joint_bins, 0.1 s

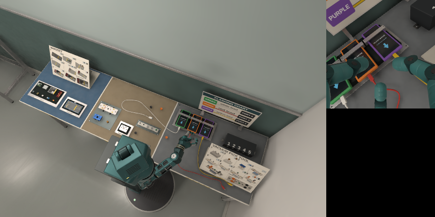R joints -56 -13 117 63 -36 88, 259 396 195, 37 72 -59, 39 -70 -60, 39, tips 0 -28 152, 24 14 152, -24 14 152. Torso joints 825. Base. Camera 286 -122 1848, -18 36 -91, 92 38 -3

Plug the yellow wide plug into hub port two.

124 128 142 96 126 133 68 128 128 128 128 128 128 128 128 128 128 128 128 128
